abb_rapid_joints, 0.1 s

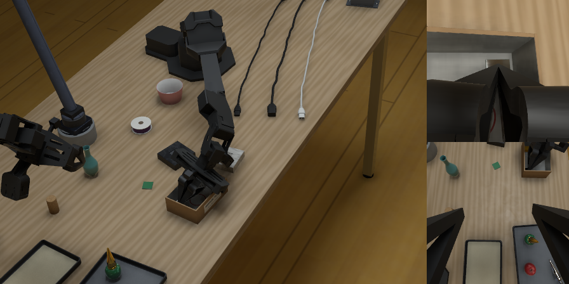R joints 17 -16 105 35 84 98, 311 -272 1074, -6 58 -81, 99 12 2, 66. L joints 46 55 48 37 67 124, 403 -53 818, -25 -54 -80, -97 8 25, 0. Camera 1248 -934 2006, -49 59 -64, 80 59 -7
T_ROB_R: MoveAbsJ [16.8,-16.0,104.7,35.1,84.5,98.0], vmax, fine, tool0;
T_ROB_R: g_MoveTo 66.0;
T_ROB_L: MoveAbsJ [46.3,55.0,48.4,37.2,66.7,123.6], vmax, fine, tool0;
T_ROB_L: g_MoveTo 0.0;

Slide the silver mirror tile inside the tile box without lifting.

T_ROB_L: MoveAbsJ [44.5,55.1,48.3,38.1,68.8,123.2], vmax, fine, tool0;
